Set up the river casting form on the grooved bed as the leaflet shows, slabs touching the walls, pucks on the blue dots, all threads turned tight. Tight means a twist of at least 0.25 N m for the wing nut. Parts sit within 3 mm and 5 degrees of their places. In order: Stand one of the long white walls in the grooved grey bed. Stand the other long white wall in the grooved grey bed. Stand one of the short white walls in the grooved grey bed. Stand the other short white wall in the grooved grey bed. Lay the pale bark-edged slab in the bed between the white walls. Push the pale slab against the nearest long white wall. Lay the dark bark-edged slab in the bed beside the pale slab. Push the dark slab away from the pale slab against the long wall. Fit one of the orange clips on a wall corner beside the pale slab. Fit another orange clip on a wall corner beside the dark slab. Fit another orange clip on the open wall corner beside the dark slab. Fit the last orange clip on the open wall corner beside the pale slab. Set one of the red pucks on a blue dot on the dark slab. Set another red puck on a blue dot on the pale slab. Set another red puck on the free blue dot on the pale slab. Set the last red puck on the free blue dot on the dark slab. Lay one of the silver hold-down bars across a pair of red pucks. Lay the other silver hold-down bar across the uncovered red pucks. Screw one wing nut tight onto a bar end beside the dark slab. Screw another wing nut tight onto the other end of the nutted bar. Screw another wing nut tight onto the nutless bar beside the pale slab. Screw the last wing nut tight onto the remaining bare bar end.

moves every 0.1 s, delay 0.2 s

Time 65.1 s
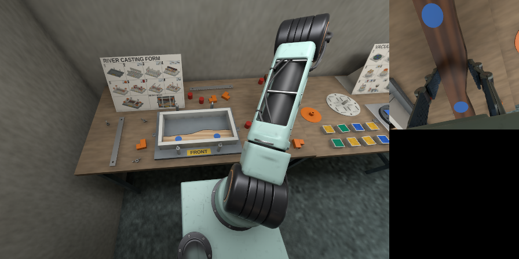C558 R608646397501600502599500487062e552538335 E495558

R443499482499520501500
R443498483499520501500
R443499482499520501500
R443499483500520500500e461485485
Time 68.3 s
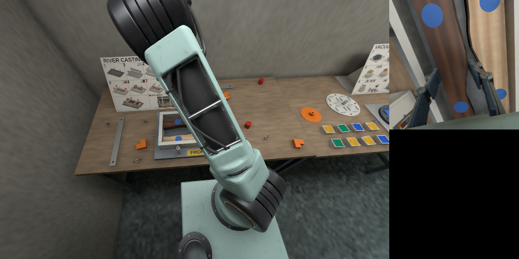C558 R499664363500600502510502400062e486525309 E495558

R500501500
hold
hold
R500501500500500500510
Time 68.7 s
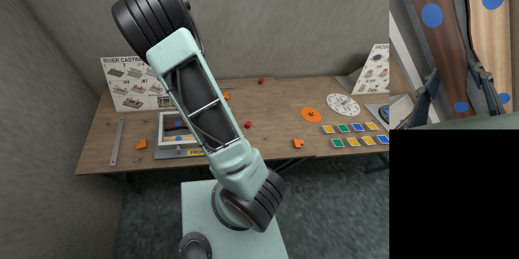C558 R499666363500600502510502400062e485526310 E495558

R500501500501500500507
R500501500
hold
R500497500
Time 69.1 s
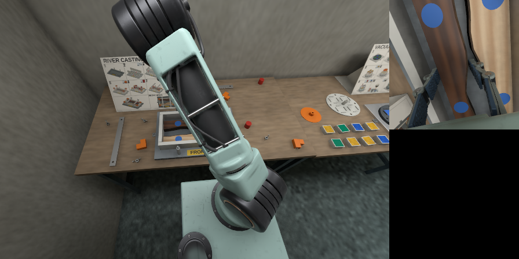C558 R499666363500600502510502401069e485526310 E495558

R500490500
R500483500
R500477500
R500477500
